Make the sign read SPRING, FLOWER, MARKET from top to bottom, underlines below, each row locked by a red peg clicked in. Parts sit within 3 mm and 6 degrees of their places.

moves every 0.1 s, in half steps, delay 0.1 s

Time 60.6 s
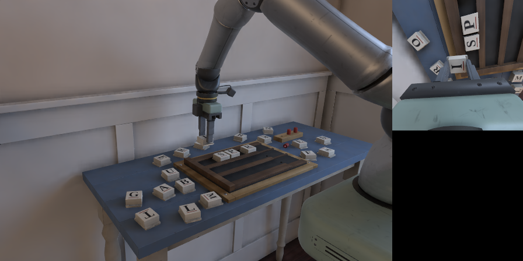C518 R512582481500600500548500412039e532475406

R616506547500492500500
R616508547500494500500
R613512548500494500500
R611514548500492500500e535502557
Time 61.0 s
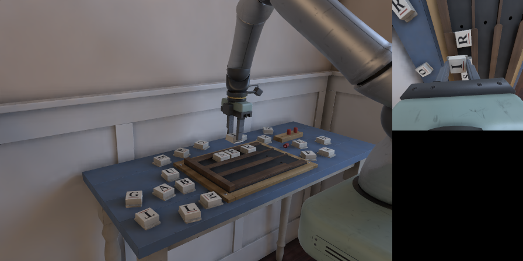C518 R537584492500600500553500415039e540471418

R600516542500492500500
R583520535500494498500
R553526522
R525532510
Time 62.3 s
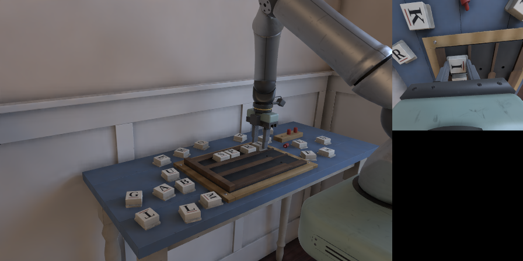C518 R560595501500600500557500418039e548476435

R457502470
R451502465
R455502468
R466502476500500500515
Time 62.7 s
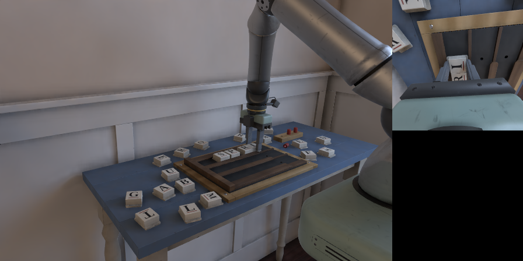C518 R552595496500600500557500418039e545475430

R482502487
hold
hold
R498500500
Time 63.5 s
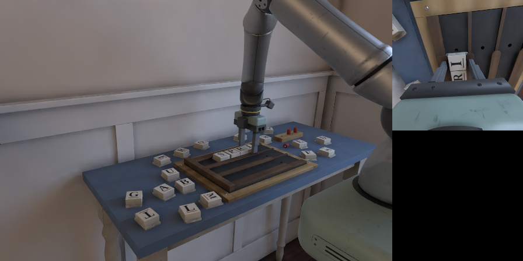C518 R547595492500600500557500418054e543474427

R501472504500500502500
R509466518497504504500
R522470538495512507500
R535476565492522513500
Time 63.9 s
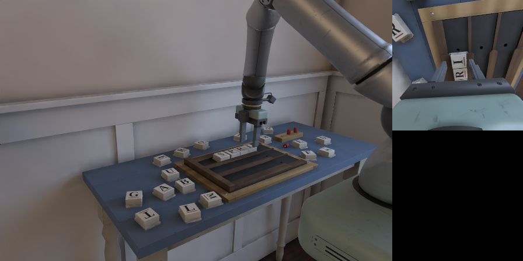C518 R548590495498600499555500417054e545472426

R546482587491528519500e542528574
R551486602490532523500e550538586
R554490607492532523500
R554494607494532523500
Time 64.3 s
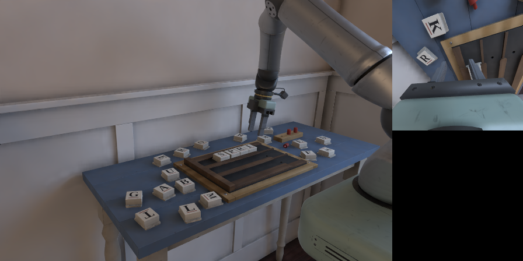C518 R558586515483598494535500407054e554477441

R552498607494534525500
R552502609495534526500
R554508609497534526500
R551510604500532524500
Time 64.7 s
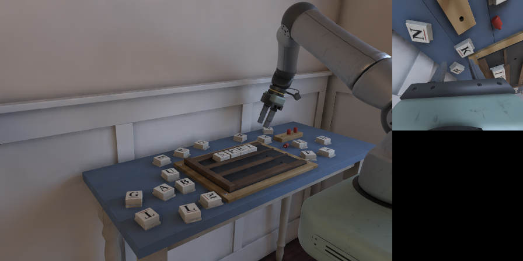C518 R570586539465593496511500401054e570489460

R546512597500530522500
R534510573501522516500
R522508547502514511500
R506504521503508507500
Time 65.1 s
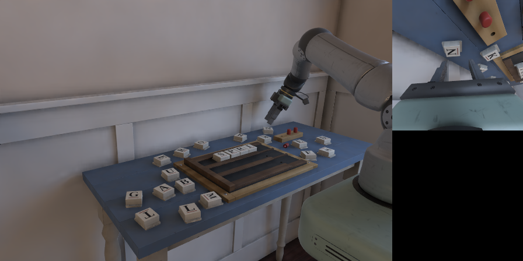C518 R580588557452587503492499400054e587505471

R501502508
hold
hold
R500510500
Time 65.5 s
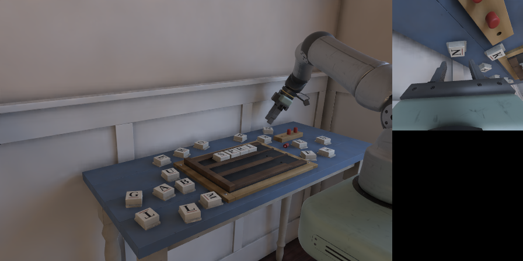C518 R580588559450586505490500401054e590507473

R500518500
R500532500e493522505
R500540500
R498536500
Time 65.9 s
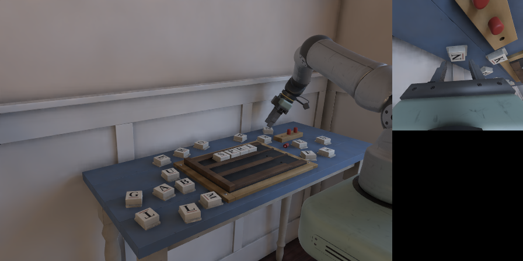C518 R580593558450586505490500401054e589510473

R500522502
R500510500
hold
hold
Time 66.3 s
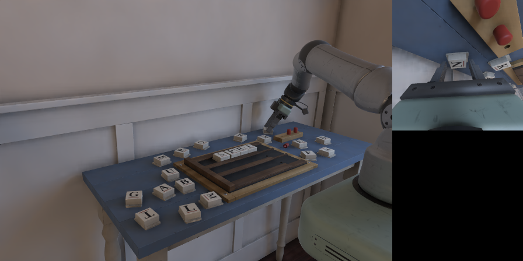C518 R580598559450586505490500401054e589513474

R500500500500500500476
hold
hold
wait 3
R500486500
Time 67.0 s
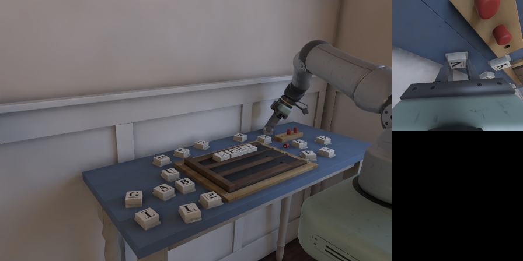C518 R580597559450586505490500401039e589513474

R500470500
R497450493500498500500
R491440480500492500500
R480450450500482500500
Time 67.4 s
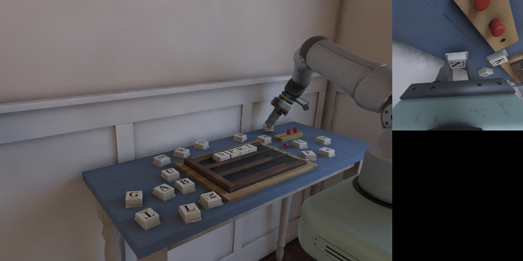C518 R580591558450586505490500400039e589509473

R469468421500474500500
R461482402500466500500
R459488389498460498500e453436457
R455496384498458498500e453444455
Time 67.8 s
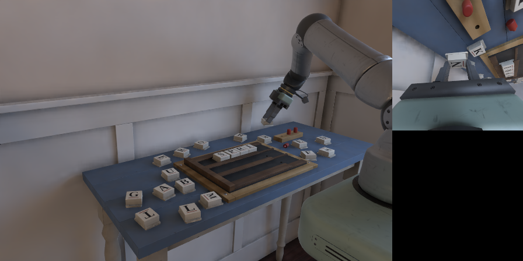C518 R574583543450586497509501400039e582494466

R456500383498458500500e457448456
R458506383498458500500
R459512387498460500500
R462518402498466500500
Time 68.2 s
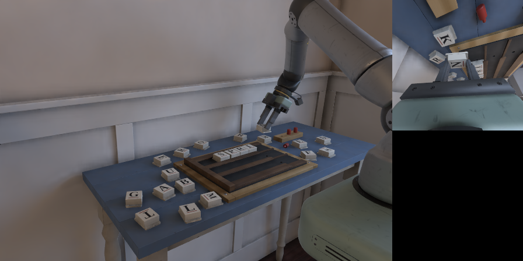C518 R564583517454587481539501408039e573481456

R473522424500472500500
R484528454500482500500
R493534481
R499532496
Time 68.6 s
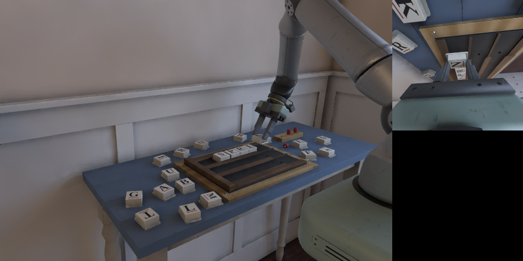C518 R558588501459587472557501418039e568477451

R500526500
R500518500500500500500
R500512500
R500506500
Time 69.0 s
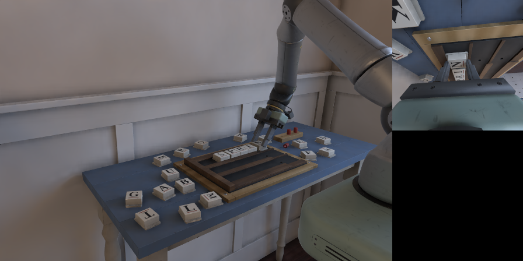C518 R558594500459586471557500418039e568480453

hold
hold
R489504492
R475504483
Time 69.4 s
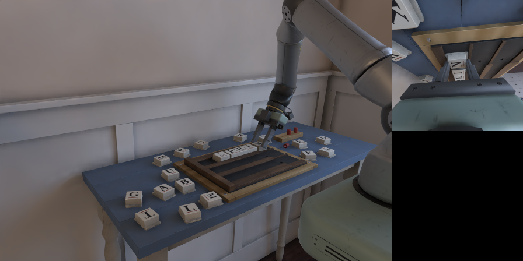C518 R558594500459586471557500418039e568481453

R458504472
R449504465e470490474
R453502467
R466502476500500500515
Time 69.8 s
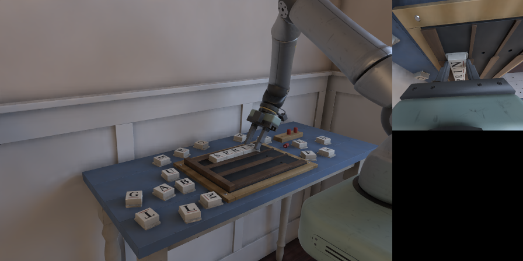C518 R549594494459587471557500418039e564479449

R482502487
hold
R498500500
hold
hold
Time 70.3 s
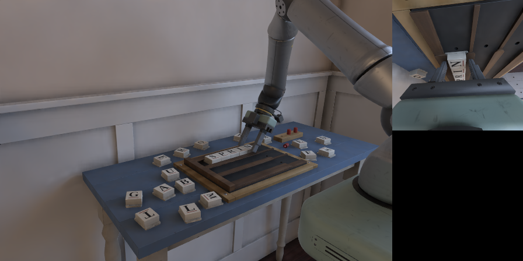C518 R546594492459587471557500418054e561478447

R500486500
R496470497500496498500
R484466485503486496500
R469472468503470496500
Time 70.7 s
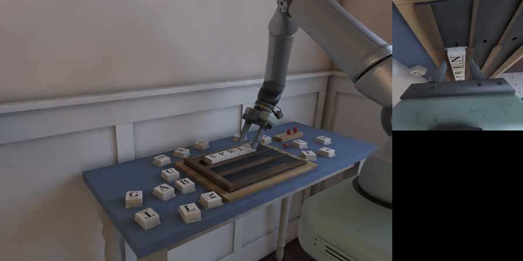C518 R545590491460587471559500419054e562476445

R449478444507450493500
R430484427510432492500
R419488419512422492500
R417490420516420493500
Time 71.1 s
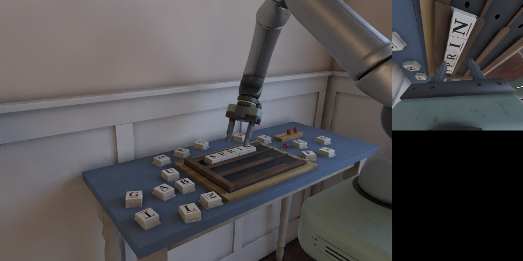C518 R532586478479590463587500451054e555471436

R415492418517418495500e450488424
R415494418514418498500e452492427
R414498422514420500500
R412498424516420503500
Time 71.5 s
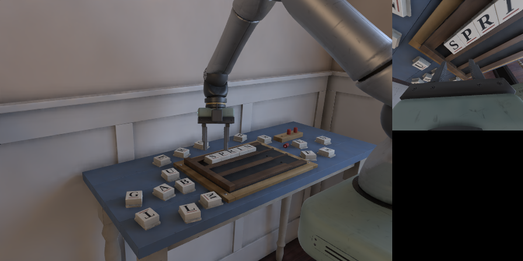C518 R514584460503595469599500511054e545468420

R410502423515420507500
R410504423515420509500
R408506423512420510500
R406506422510420512500
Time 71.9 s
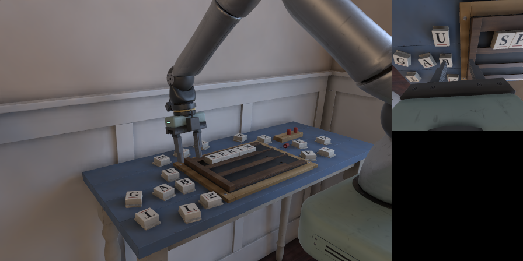C518 R494585443512598486574500567054e538468407

R406510422508420514500
R406514422508420514500
R408516425505424515500e475522467
R415514428502430514500
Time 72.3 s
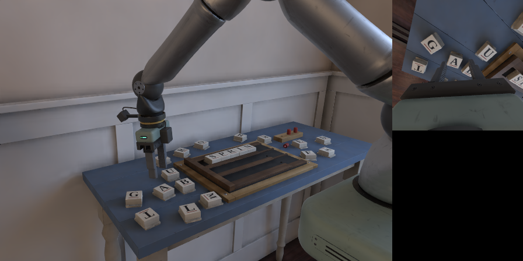C518 R473587426508600498522500598054e533471398

R436512446500446512500
R459508468501468508500
R482504485499486504500
hold
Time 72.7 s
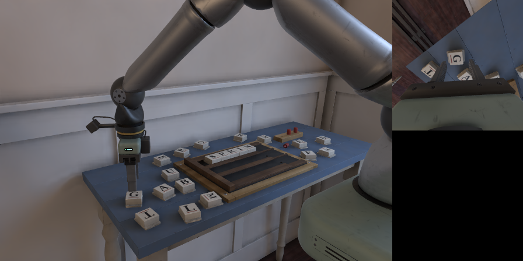C518 R461589416500600500487500599054e529475395

hold
hold
R500508500500500500500
R500518500
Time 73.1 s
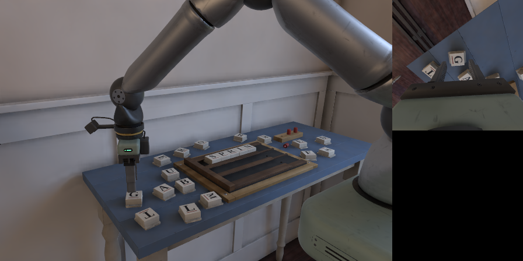C518 R461590415500600500487500599054e529475395

R500532500
R500540500
R500534498500498500500
R500522500
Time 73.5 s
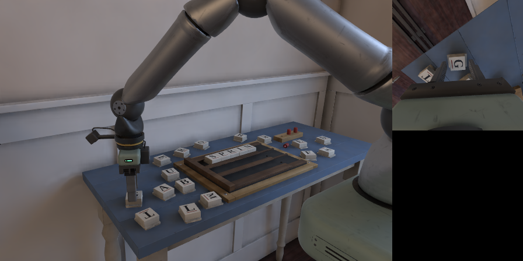C518 R461597415500600500486500599054e526478395

R500510500
R500504500
hold
R500500500500500500476
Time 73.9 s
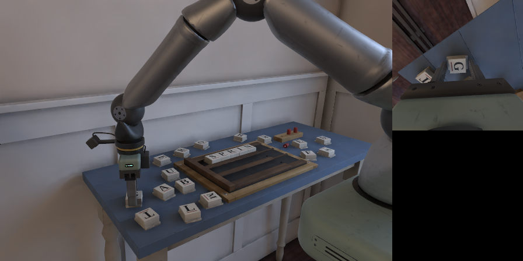C518 R461599415500600500486500599054e525480396

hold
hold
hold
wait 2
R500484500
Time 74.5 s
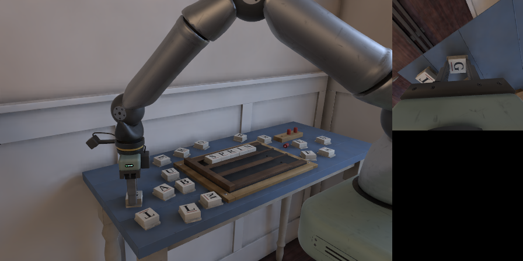C518 R461599415500600500485500599039e525480396

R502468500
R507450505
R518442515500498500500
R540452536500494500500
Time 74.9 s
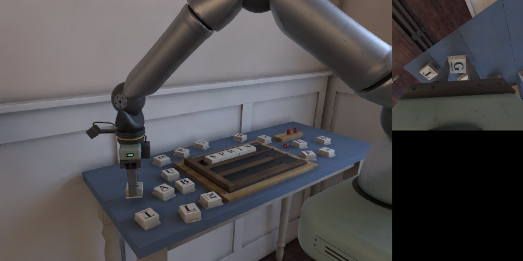C518 R462591416500600500485500599039e528476395

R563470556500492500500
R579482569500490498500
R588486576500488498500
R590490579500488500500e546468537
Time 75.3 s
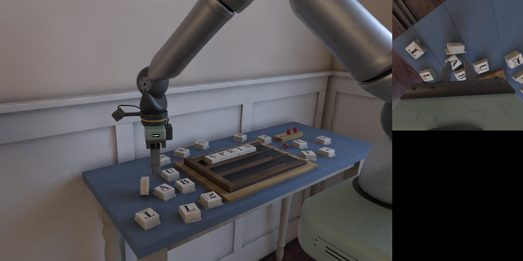C518 R476584429500600500479500598030e538467401

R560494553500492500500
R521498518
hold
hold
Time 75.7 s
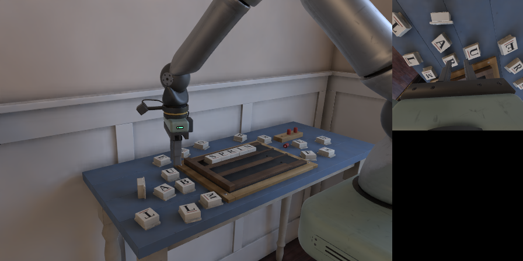C518 R486583438500600500474500597030e544462406

R500500500500500500506
R500498500
R500492500500500500513
R500486500
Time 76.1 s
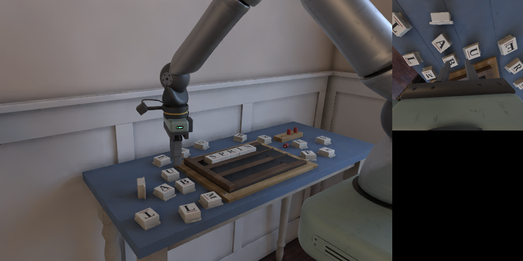C518 R487583438500600500474500597048e544462406

R500484500500500500506
R500486500
R500490500
hold
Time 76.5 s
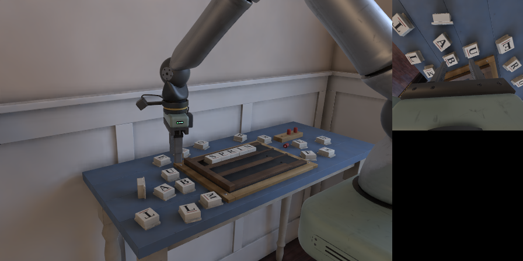C518 R486580438500600500474500596054e546461406

hold
hold
R494500497500514502500
R489500494499532506500
R479502490500556512500
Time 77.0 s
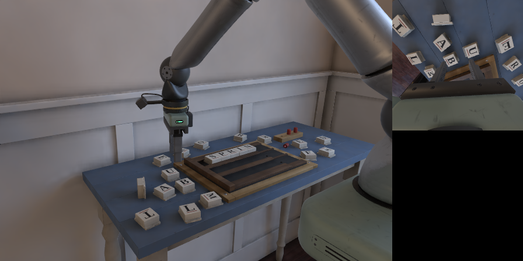C518 R486579438499600500478500598054e546460405

R472504489501578516500
R466504488503592517500
R466504488505596517500
R468504488509598518500
